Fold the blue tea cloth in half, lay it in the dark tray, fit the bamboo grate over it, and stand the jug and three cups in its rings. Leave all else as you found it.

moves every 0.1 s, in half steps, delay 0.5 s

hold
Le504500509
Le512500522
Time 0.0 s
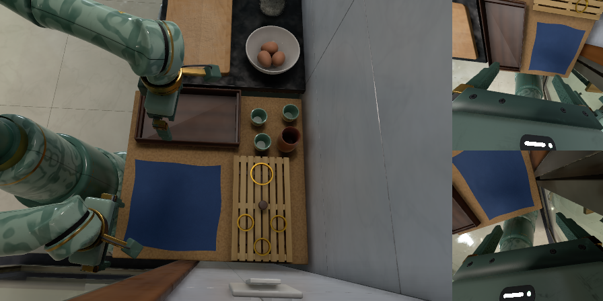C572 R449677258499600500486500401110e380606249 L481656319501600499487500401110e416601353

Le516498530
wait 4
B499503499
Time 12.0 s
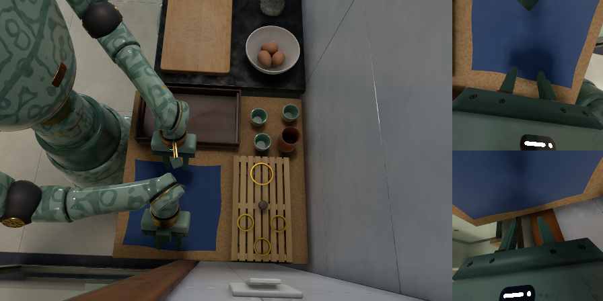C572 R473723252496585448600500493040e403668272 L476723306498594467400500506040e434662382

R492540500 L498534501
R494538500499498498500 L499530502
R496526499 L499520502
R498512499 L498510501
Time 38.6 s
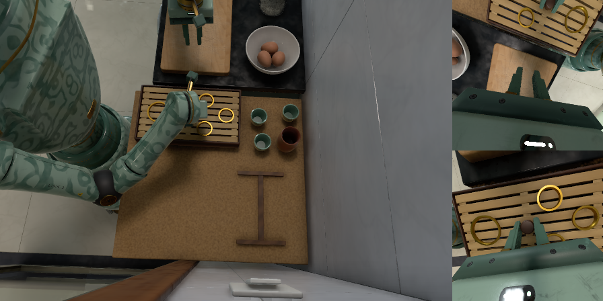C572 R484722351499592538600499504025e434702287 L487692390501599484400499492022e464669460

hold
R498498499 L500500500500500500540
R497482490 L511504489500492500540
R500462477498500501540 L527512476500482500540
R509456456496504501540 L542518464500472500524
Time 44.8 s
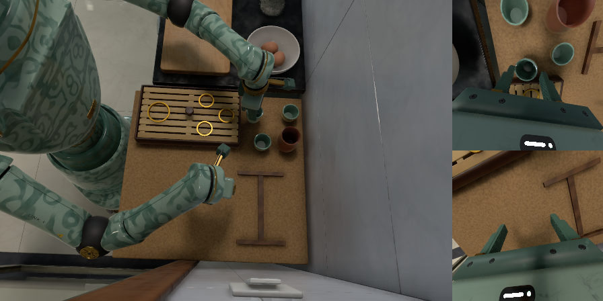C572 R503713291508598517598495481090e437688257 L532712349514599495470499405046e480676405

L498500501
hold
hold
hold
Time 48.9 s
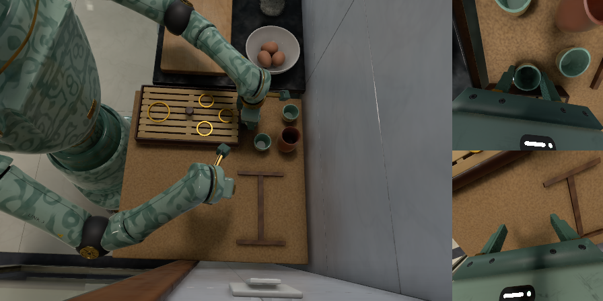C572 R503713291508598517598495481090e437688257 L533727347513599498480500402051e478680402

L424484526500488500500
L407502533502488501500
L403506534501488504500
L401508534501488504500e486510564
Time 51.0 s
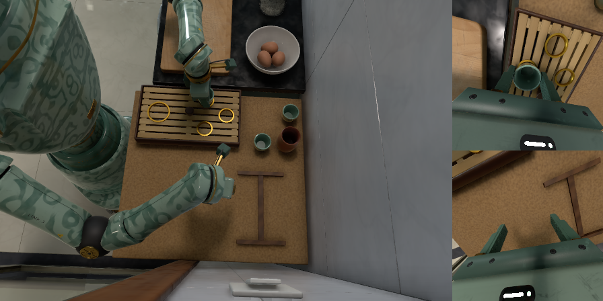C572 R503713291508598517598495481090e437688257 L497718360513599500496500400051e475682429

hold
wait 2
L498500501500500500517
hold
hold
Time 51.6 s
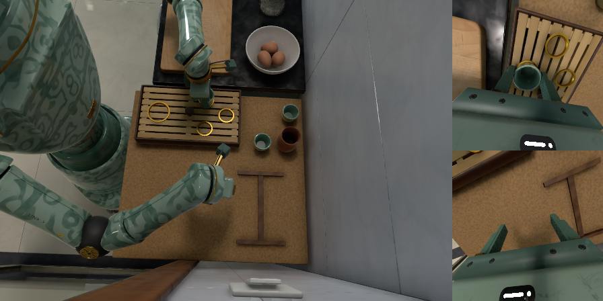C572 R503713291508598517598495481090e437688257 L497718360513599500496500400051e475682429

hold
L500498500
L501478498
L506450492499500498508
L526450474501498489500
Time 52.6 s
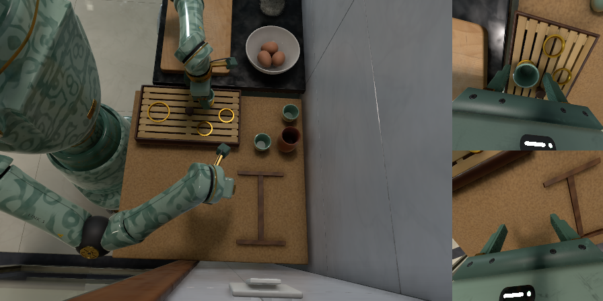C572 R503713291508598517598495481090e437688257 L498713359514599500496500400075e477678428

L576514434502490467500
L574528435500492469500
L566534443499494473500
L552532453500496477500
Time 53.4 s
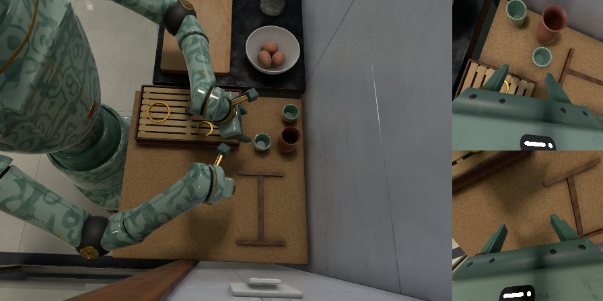C572 R503713291508598517598495481090e437688257 L528713332552585508512502401076e478678397

hold
hold
L512518505
L527536507
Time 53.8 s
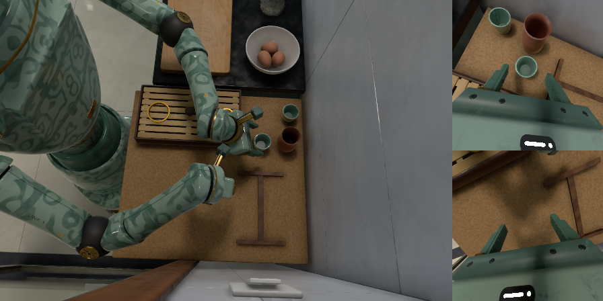C572 R503713291508598517598495481090e437688257 L535717326561579509514501401076e477677389

L531542508
L529536507
L516522506
L505506503
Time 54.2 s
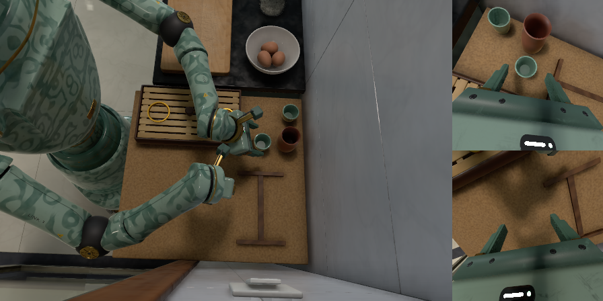C572 R503713291508598517598495481090e437688257 L535718326561579508514500401076e477677389

hold
L500498500500500500470
hold
hold
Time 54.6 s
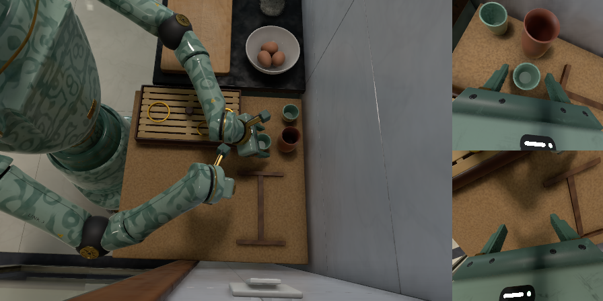C572 R503713291508598517598495481090e437688257 L542726327561579509514500401076e476677387

hold
hold
L498498501500500500495
hold
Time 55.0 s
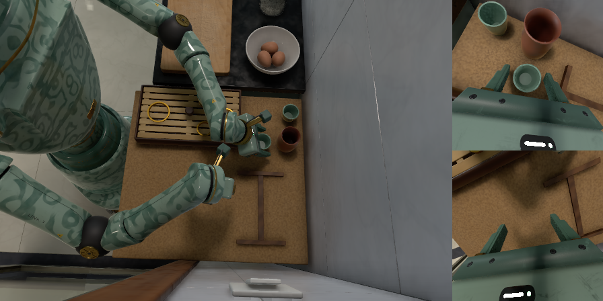C572 R503713291508598517598495481090e437688257 L542726327561579509514500401051e476677387

hold
L498474501500502500500
L494446502500504500500
L484428502498508501500e518482528
L472428505500512500500
L453454508500520500500
L430484510500528500500
L419502513500534500500
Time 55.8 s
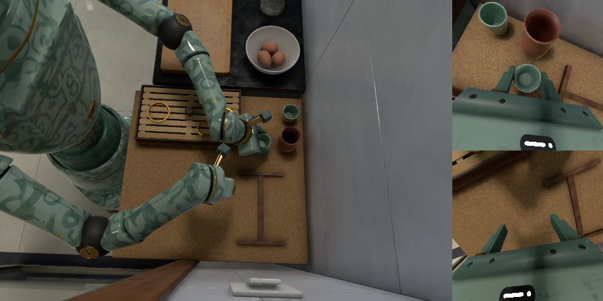C572 R503713291508598517598495481090e437688257 L542723327561579508513500401051e477676389

L415506514501536502500e493520566
L412506513501534502500e494516562
L410506513501534502500e490514556
L410508513502534501500e487516553
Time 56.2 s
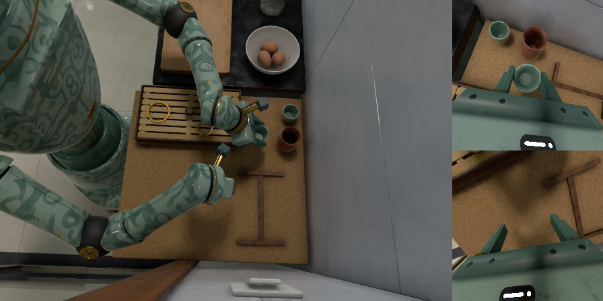C572 R503713291508598517598495481090e437688257 L534711329562579500501499400051e479677400

L414504512500534500500e486512549
L428506511500528500500e490510540
L448504507501520502500
L470502504501512502500
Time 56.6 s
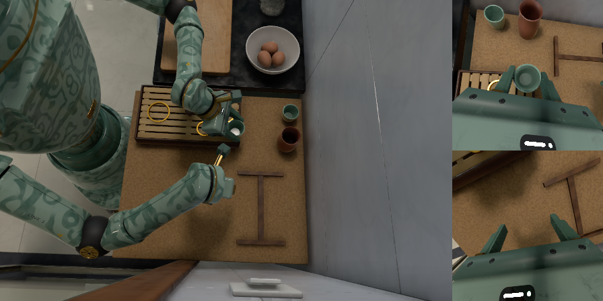C572 R503713291508598517598495481090e437688257 L516712332560579484475499403051e477682414

hold
hold
hold
hold
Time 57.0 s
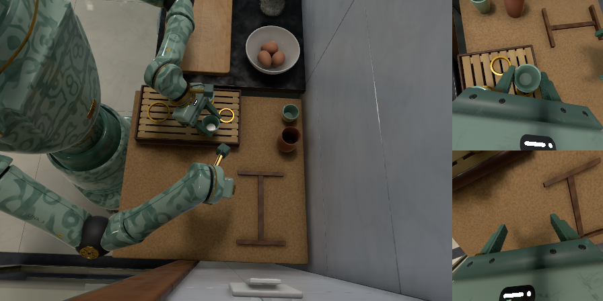C572 R503713291508598517598495481090e437688257 L500713335555578472455500411051e475684422

L499506498
L501514498502500499500
L502518499
L500514500
L500508500
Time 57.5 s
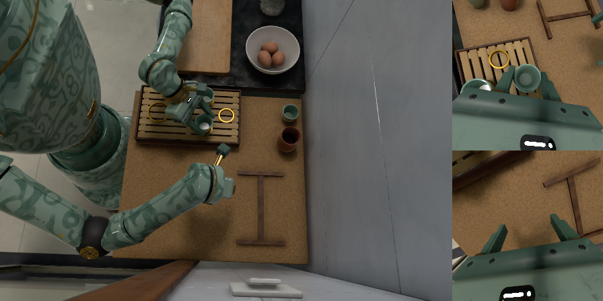C572 R503713291508598517598495481090e437688256 L498714335554579470451500413051e475684423

hold
hold
L500500500500500500500
hold
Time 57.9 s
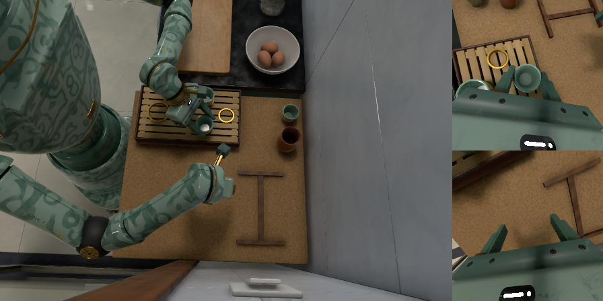C572 R503713291508598517598495481090e437688257 L498717335554579471452501413051e474685422

hold
hold
hold
hold
hold
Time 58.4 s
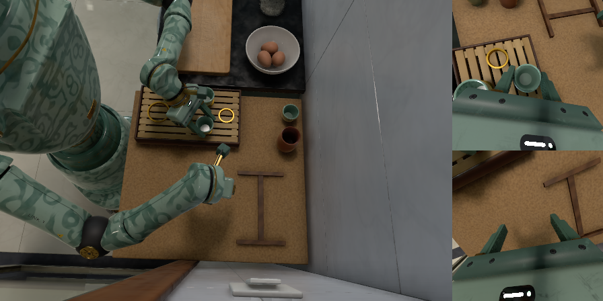C572 R503713291508598517598495481090e437688257 L498717335554579470452500413051e474685422

hold
L500498500500500500517
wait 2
L502482501
L507454504500500500508
L534452512501500502500
L570472523504504507500
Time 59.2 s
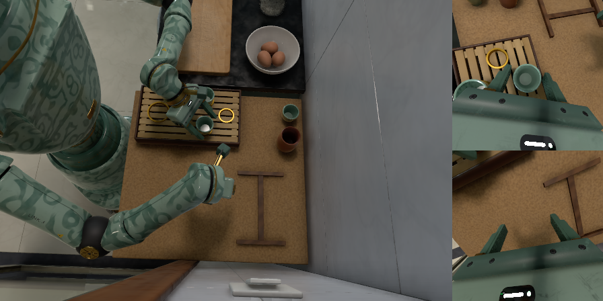C572 R503713291508598517598495481090e437688256 L498717335554579470452500413068e474685422

L595490531504506509500
L602498535504504509500
L602502535504504507500
L602502535504506507500
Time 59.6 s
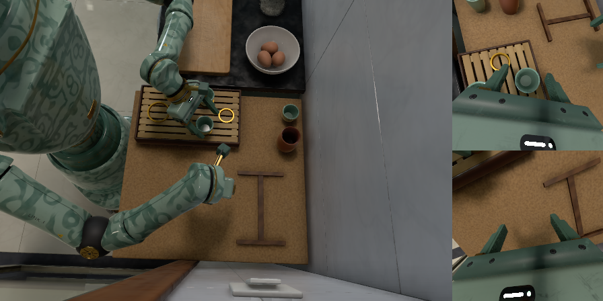C572 R503713291508598517598495481090e437688256 L501710336554579471451500413076e476682423

L602506535504506507500
L602508533504504507500
L599518532504504507500
L597528532504504507500
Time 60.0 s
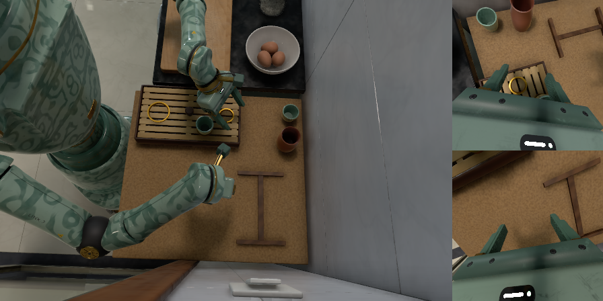C572 R503713291508598517598495481090e437688257 L523709342547584472448500414076e479676427

L584532529503504505500
L566528524503504503500
L539520515502502501500
hold
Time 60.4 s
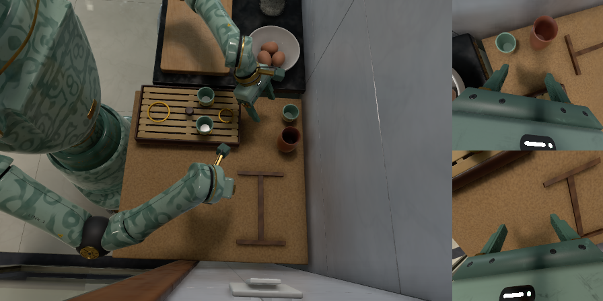C572 R503713291508598517598495481090e437688257 L545711349541587473445500416076e481672423

hold
L498500501
hold
L500500500
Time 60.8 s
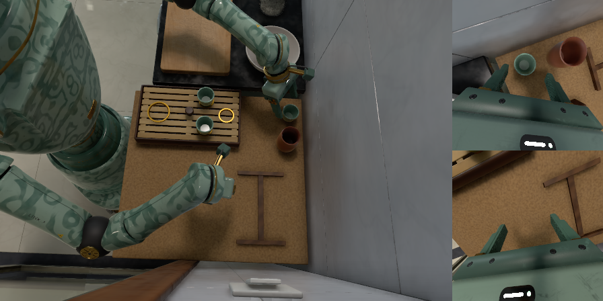C572 R503713291508598517598495481090e437688256 L559717354537589473443499418076e483670415

hold
hold
L509518494
L518538489
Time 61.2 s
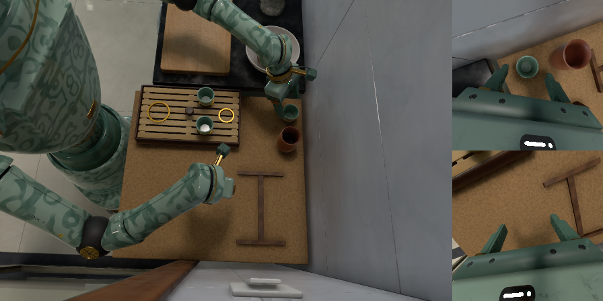C572 R503713291508598517598495481090e437688257 L560717354537589474443499418076e483670414

L519544487502500499500
L517538487
L510522491
hold
hold
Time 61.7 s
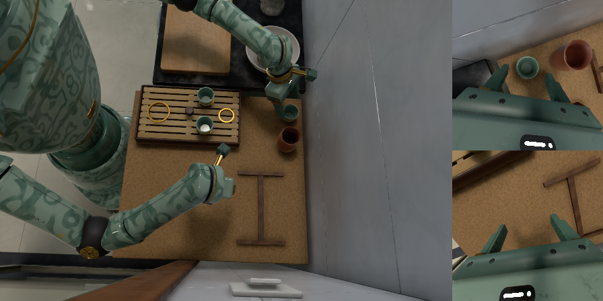C572 R503713291508598517598495481090e437688257 L561720353537589474443499418076e483670409

L498500501500500500470
hold
hold
hold
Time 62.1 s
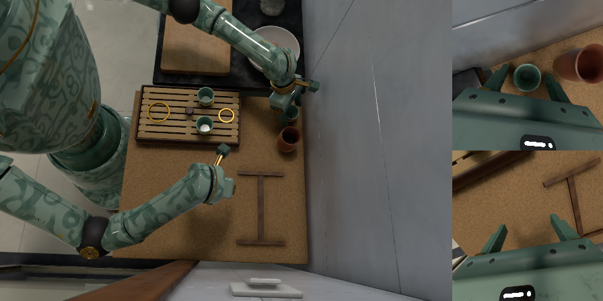C572 R503713291508598517598495481090e437688256 L565727351537589474443500418076e483670403

hold
hold
L498468499500502500500
L493438498500506500500
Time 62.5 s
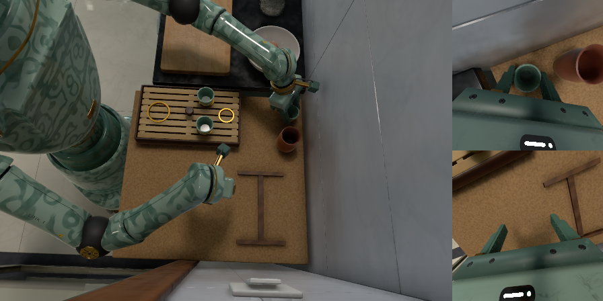C572 R503713291508598517598495481090e437688257 L565727351537589474443500418050e483670403

L479424499500512500500
L460432496500518500500
L436458494500528500500e496502563
L416486489498536501500e489514567
L404502488499540502500
L402504489501540502500
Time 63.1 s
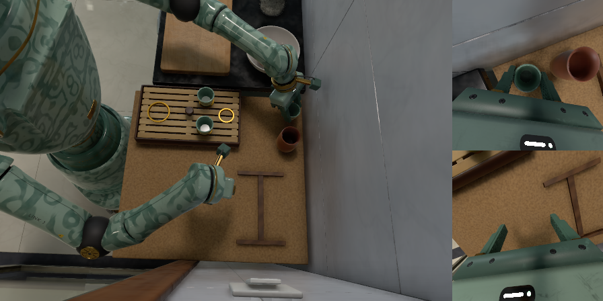C572 R503713291508598517598495481090e437688257 L564719350537589474441500420050e484668408

L402504489501540502500
L400504489501540502500
L400504489499540502500
L402504489499538502500
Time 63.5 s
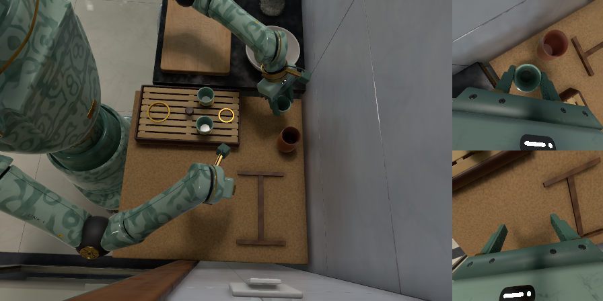C572 R503713291508598517598495481090e437688257 L552712349532589467427501431050e483669418

L417504491501532502500
L438502494501524502500
L466500497501514502500
hold
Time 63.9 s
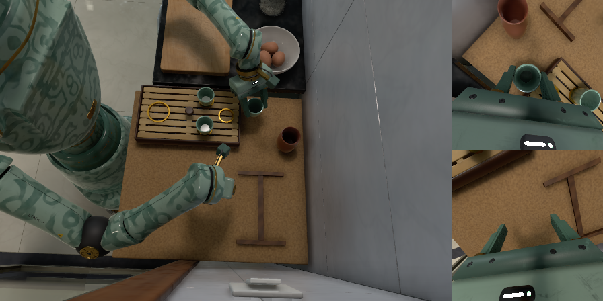C572 R503713291508598517598495481090e437688257 L528713347520589459409501458050e478674431

L498500499500502500500
hold
L498498501
hold
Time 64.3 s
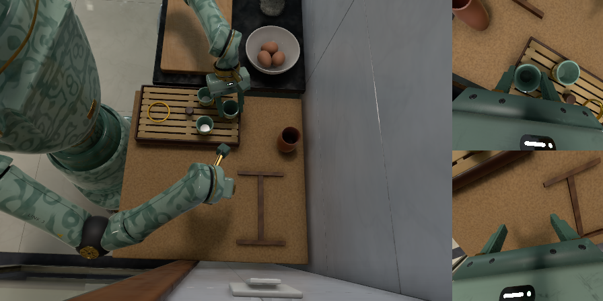C572 R503713291508598517598495481090e437688257 L513714346510589456403500477050e476676435

hold
hold
L500506500
L500512500
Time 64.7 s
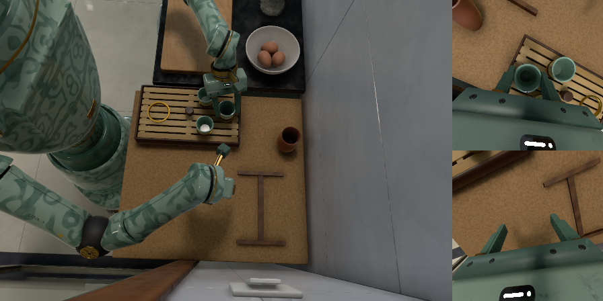C572 R503713291508598517598495481090e437688257 L512714345509589456402500479050e476676434

L500514500
L500512500
L500508500
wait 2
L498498501499500498518
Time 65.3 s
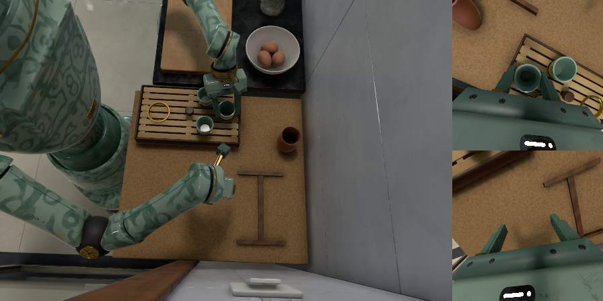C572 R503713291508598517598495481090e437688257 L512715345509589456402500479050e476676434

hold
L498498501500500500500
hold
L500494500
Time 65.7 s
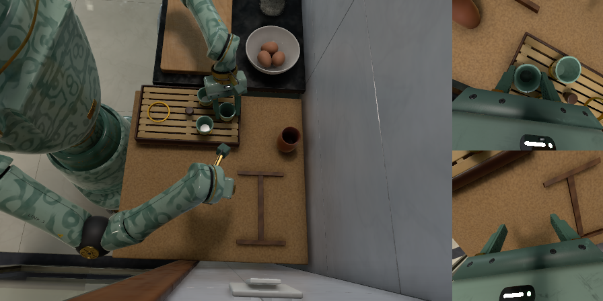C572 R503713291508598517598495481090e437688257 L512717345509589456402500479050e475677434

L504470499
L512448497500498500518
L535452491498488499500
L558474483493476496500
L577490478491468496500
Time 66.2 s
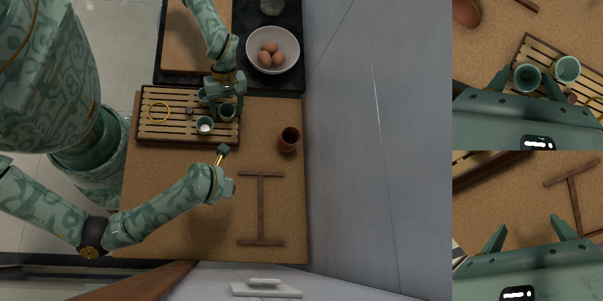C572 R503713291508598517598495481090e437688257 L512717345510589456402500479068e475677434

L585496476492466494500
L585500478492464494500
L581502479490464494500
L583508478490466492500
